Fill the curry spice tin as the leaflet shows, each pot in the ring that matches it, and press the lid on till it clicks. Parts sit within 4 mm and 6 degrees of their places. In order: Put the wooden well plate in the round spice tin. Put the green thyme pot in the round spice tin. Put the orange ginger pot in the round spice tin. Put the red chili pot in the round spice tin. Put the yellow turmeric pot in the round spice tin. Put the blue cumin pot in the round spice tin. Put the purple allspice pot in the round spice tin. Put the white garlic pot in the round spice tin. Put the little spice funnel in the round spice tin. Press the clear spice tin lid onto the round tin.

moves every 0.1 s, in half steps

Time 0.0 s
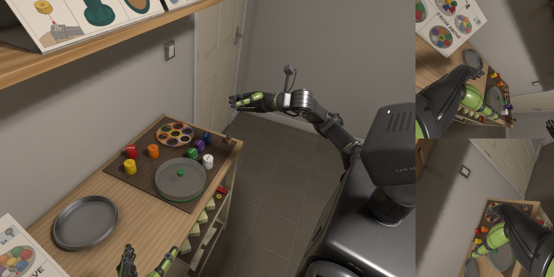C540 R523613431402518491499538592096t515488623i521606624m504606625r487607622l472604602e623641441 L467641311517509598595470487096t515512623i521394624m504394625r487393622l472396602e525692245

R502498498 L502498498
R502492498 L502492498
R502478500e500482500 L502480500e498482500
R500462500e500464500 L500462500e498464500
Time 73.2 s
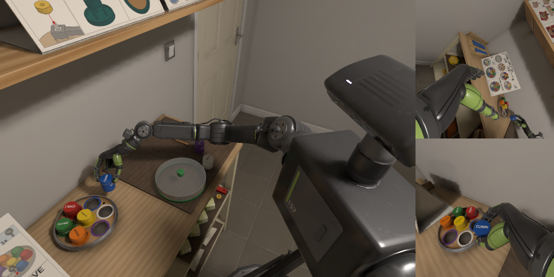C540 R411677391491572431401500513040t515519624i524574626m506574625r490542556l478542551e515649431 L500625232437509577572470563096t515512623i521394624m504394625r487393622l472396602e589676233

R502520500
hold
hold
hold
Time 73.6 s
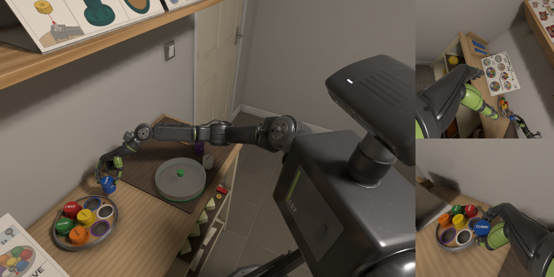C540 R411678391491572431401500513040t515519624i524574626m506574625r490542556l478542551e515650430 L500625232437509577572470563096t515512623i521394624m504394625r487393622l472396602e589676233

hold
hold
R506494501
hold
hold
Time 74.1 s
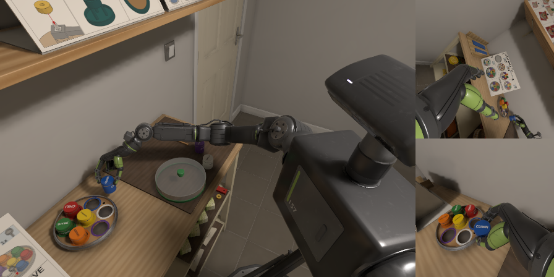C540 R411678391491572431401500513040t515519624i524574626m506574625r490542556l478542551e515649431 L500625232437509577572470563096t515512623i521394624m504394625r487393622l472396602e589676233

hold
R489496489498500502500
R477496475496500502500
R462496461496500502500
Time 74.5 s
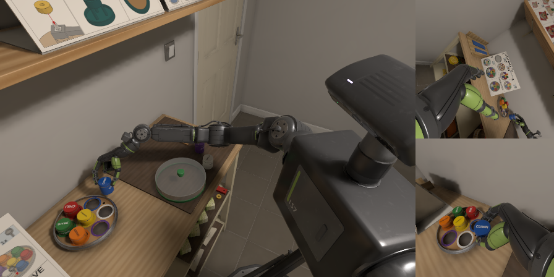C540 R409678388491571430401500513040t515519624i524574626m506574625r490542556l478542551e512650428 L501625232437509577572470563096t515512623i521394624m504394625r487393622l472396602e589676233

R451496454496500502500
R453502454494500501500
R464514464494500501500
R482522484492500501500
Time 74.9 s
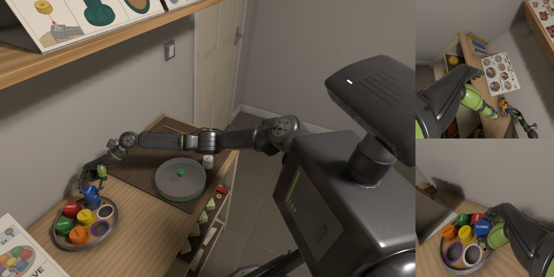C540 R398679379491568427401500512040t515519624i524574626m506574625r490542556l478542551e503650417 L500625232437509577572470563096t515512623i521394624m504394625r487393622l472396602e589676233

R496524500490502503500
R503522506488502503500
R505520507490502503500
R504514504498500502500
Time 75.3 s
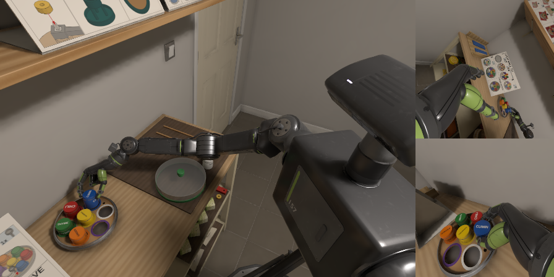C540 R398684379489561422401500513040t515519624i524574626m506574625r490542556l478542551e503652413 L501625232437509577572470563096t515512623i521394624m504394625r487393622l472396602e589676233

R502508504506500499500
R500504498514500498500
R501506494518500498500
R501508492518500498500
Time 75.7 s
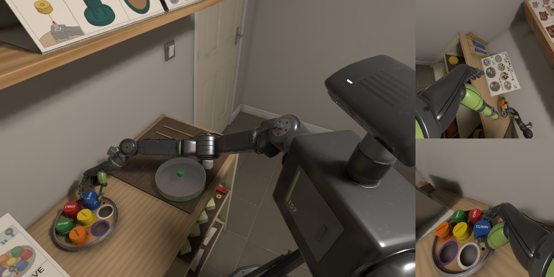C540 R398687379490568427401500513040t515519624i524574626m506574625r490542556l478542551e502651413 L500625232437509577572470563096t515512623i521394624m504394625r487393622l472396602e589676233

R501510492514500498500
hold
R502500498502500500500
hold
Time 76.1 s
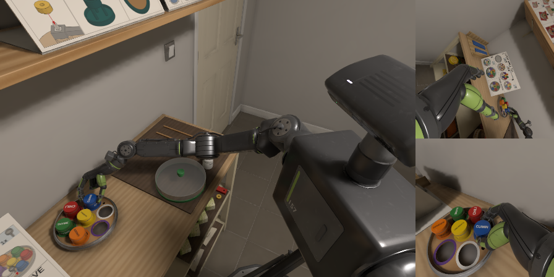C540 R397689378491573432401500513040t515519624i524574626m506574625r490542556l478542551e502651413 L500625232437509577572470563096t515512623i521394624m504394625r487393622l472396602e589676233

hold
hold
hold
R504500500
hold
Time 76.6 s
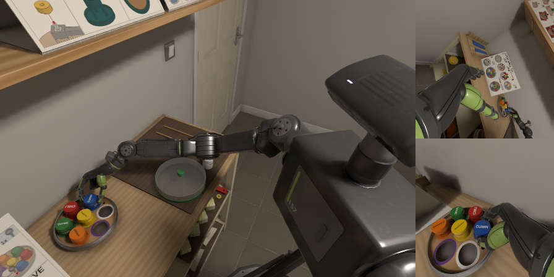C540 R398689378491573432401499513040t515519624i524574626m506574625r490542556l478542551e502651413 L500625232437509577572470563096t515512623i521394624m504394625r487393622l472396602e589676233

R502500500
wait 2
Rt501513498i500494499m500493498r500501500
Rt500504500i500498500m500497500
Rt500499500i500501500m500501500r500499500
Rt500497500i499504500m500503500r500499500
Rt500496500i499505500m500505500
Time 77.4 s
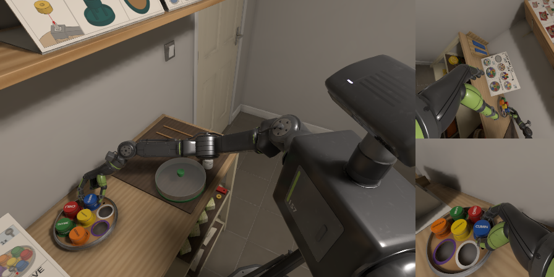C540 R398690378491573432401500513045t515517624i524577626m506576625r490542556l478542551e502651413 L500625232437509577572470563096t515512623i521394624m504394625r487393622l472396602e589676233

Rt500494500i500507500m500507500r500499504l500498504
Rt500496500i500504500m500505500l500499503
Rm500502500r500499507l501498506
R502492500
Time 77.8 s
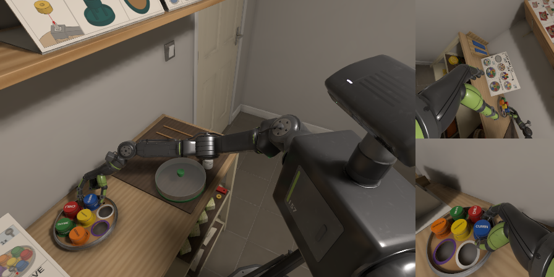C540 R398689378491573432401500513054t515512624i524581626m506582625r490540562l478540556e502651413 L500625232437509577572470563096t515512623i521394624m504394625r487393622l472396602e589676233

R504474500r500500504l500500503
R507450505500502502500r500500502l500500502
R521428514500512504500r500500502l500500502
R537420526497520506500e546492572
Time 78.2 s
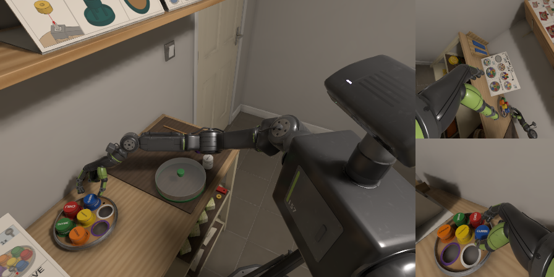C540 R400678380485573433402498519054t515512624i524581626m506581625r490540565l478539559e505650419 L500625232437509577572470563096t515512623i521394624m504394625r487393622l472396602e589676233

R551436534497528508500
R558458537495532509500
R560478535495534511500
R560492535495534509500
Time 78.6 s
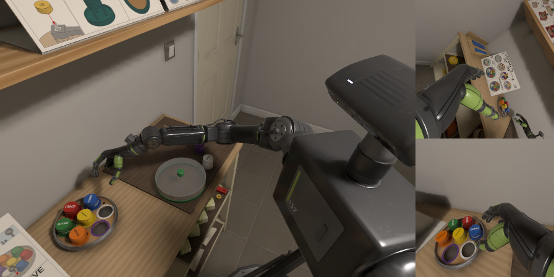C540 R412670389464569437410491543054t515512624i524581626m506581625r490540566l478539559e520651434 L501625232437509577572470563096t515512623i521394624m504394625r487393622l472396602e589676233

R558498537495534509500
R558502537495534509500
R560506537495534509500
R560508541495534509500
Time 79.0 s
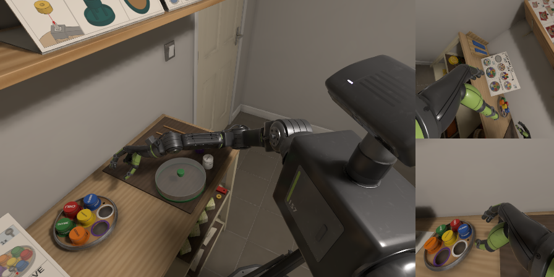C540 R424670397444563447425487564054t515512624i524581626m506581625r490540566l478539559e537659436 L500625232437509577572470563096t515512623i521394624m504394625r487393622l472396602e589676233

R560508543497536510500
R562508543497536508500
R565510544495538506500
R567510546496538504500
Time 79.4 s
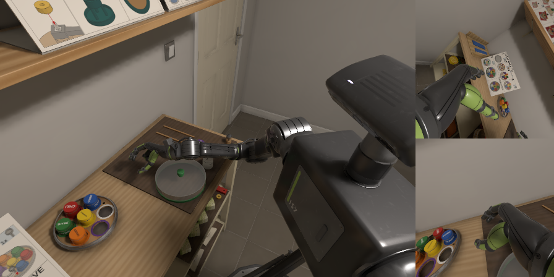C540 R437671407428558463446485583054t515512624i524581626m506581625r490540566l478539559e553670429 L501625232437509577572470563096t515512623i521394624m504394625r487393622l472396602e589676233

R569510548496538502500e563534455
R569510548496538500500e559526456
R569512550494538497500e555524456
R571512550494536497500e551520456
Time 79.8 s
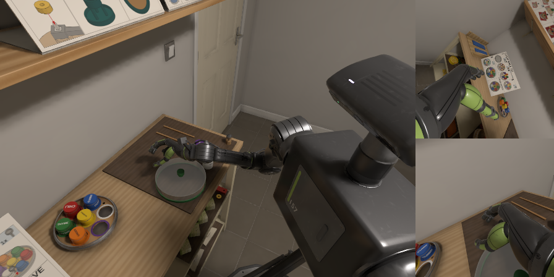C540 R452672419420557482470488595054t515512624i524581626m506581625r490540566l478539559e566676419 L501625232437509577572470563096t515512623i521394624m504394625r487393622l472396602e589676233

R573512551494536495500e547516459
R573512551494538495500e543512461
R573512553493538493500e536510464
R572512554493536491500e532506467
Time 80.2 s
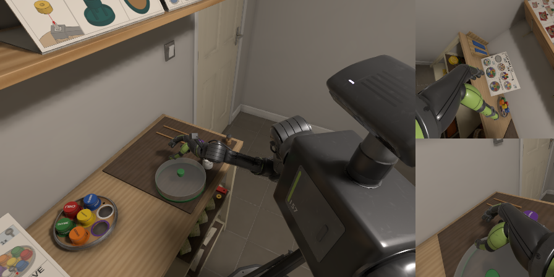C540 R468674431419559502497492600054t515512624i524581626m506581625r490540566l478539559e576678412 L501625232437509577572470563096t515512623i521394624m504394625r487393622l472396602e589676233

R572512554493536491500e529504471
R574512555491536491500e525504475
R574512555491536489500e521502478
R574510555491536489500e514502483
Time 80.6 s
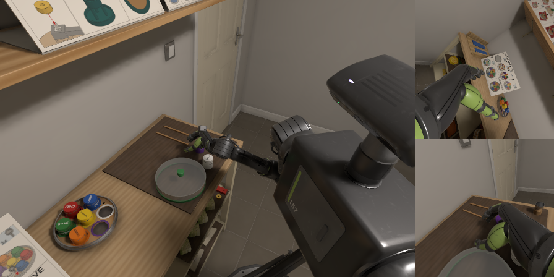C540 R484675443426564519523497597054t515512624i524581626m506581625r490540566l478539559e582679407 L501625232437509577572470563096t515512623i521394624m504394625r487393622l472396602e589676233

R573510553491534489500e512500487
R571510552491532487500e507500493
R556508543493528489500e502500496
R539506529495520493500
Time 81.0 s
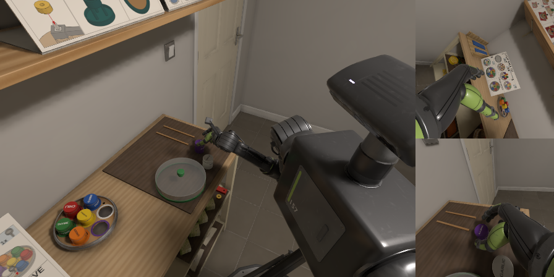C540 R498677454436571531544500590054t515512624i524581626m506581625r490540566l478539559e584679405 L501625232437509577572470563096t515512623i521394624m504394625r487393622l472396602e589676233

R520504516496510496500
hold
hold
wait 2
R498498500
